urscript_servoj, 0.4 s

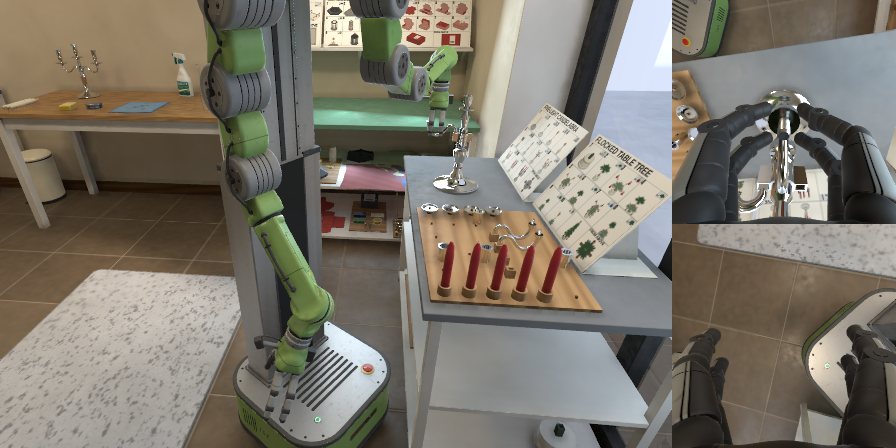R joints 2 -17 11 46 137 64 39, 170 -288 571, -20 -34 -92, -75 66 -8, 126, tips 18 -74 147, 18 74 147, -18 74 147, -18 -74 147. L joints 99 16 38 49 47 -129 -116, 7 699 933, 1 -1 -100, -44 90 -1, 24, tips 19 20 147, 18 -20 147, -18 -20 146, -18 20 147. Torso joints 802. Base. Camera 701 -674 1379, -57 66 -49, 76 65 -1
servoj([0.0426, -0.2951, 0.1953, 0.8070, 2.3953, 1.1213, 0.6893]) # right
rq_move(0) # right
set_thumb([0.018, -0.074, 0.147]) # right
set_index([0.018, 0.074, 0.147]) # right
set_middle([-0.018, 0.074, 0.147]) # right
set_ring([-0.018, -0.074, 0.147]) # right
servoj([1.7206, 0.2714, 0.6621, 0.8541, 0.8199, -2.2522, -2.0275]) # left
rq_move(207) # left
set_thumb([0.019, 0.020, 0.147]) # left
set_index([0.018, -0.020, 0.147]) # left
set_middle([-0.018, -0.020, 0.146]) # left
set_ring([-0.018, 0.020, 0.147]) # left
set_torso([0.802])
set_base([0.000, 0.000, 0.0000])

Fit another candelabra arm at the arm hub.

servoj([0.0436, -0.2947, 0.1951, 0.8067, 2.3953, 1.1207, 0.6887]) # right
servoj([1.7192, 0.2457, 0.8044, 0.8277, 0.9271, -2.4091, -1.9140]) # left
set_thumb([0.019, 0.020, 0.146]) # left
set_index([0.018, -0.020, 0.146]) # left
set_middle([-0.018, -0.021, 0.146]) # left
set_base([0.000, 0.000, 0.0001])
